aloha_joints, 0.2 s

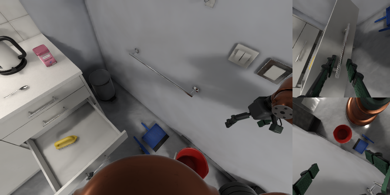R joints 127 121 -107 139 109 -92 41, 372 -450 518, 0 1 -100, -1 100 1, 138. L joints -49 -6 -3 95 -7 27 110, 202 358 44, 91 20 -37, -30 -30 -90, 36. Torso joints 310. Camera 143 -1 1119, 54 -1 -84, -2 -100 0
[-0.861, -0.097, -0.050, 1.656, -0.121, 0.463, 1.917, 0.26, 2.217, 2.111, -1.869, 2.432, 1.895, -1.612, 0.711, 1.00, 0.310]

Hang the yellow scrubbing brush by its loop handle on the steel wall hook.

[-0.958, 0.018, -0.123, 1.737, -0.114, 0.503, 2.009, 0.26, 2.217, 2.110, -1.869, 2.432, 1.895, -1.611, 0.712, 1.00, 0.310]
